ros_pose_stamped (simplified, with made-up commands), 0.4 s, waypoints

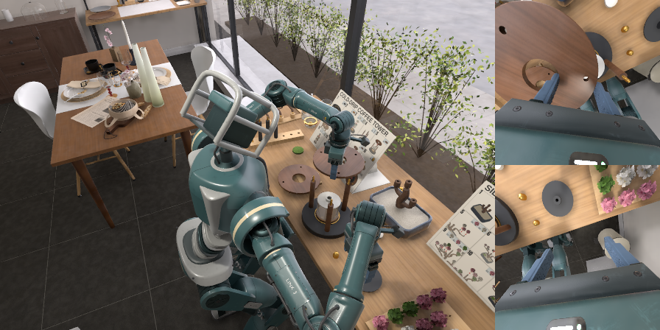R 268 -370 216, 0 0 -100, -12 -99 0, 97. L 422 -29 236, 0 0 -100, -70 -71 0, 65. Base. Camera -167 -745 1053, 25 71 -66, 92 -38 -7
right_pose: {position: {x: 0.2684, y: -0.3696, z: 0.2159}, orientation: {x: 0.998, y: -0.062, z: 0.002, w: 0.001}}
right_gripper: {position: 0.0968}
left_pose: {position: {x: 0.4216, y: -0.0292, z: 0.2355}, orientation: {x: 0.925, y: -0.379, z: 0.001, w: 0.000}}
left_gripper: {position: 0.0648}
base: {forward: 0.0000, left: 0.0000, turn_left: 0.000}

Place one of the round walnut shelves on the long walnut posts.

right_pose: {position: {x: 0.2682, y: -0.3695, z: 0.2159}, orientation: {x: 0.998, y: -0.062, z: 0.002, w: 0.001}}
left_pose: {position: {x: 0.3658, y: -0.0861, z: 0.2251}, orientation: {x: 0.926, y: -0.377, z: 0.001, w: 0.001}}
left_gripper: {position: 0.0550}
base: {forward: -0.0001, left: -0.0001, turn_left: 0.000}
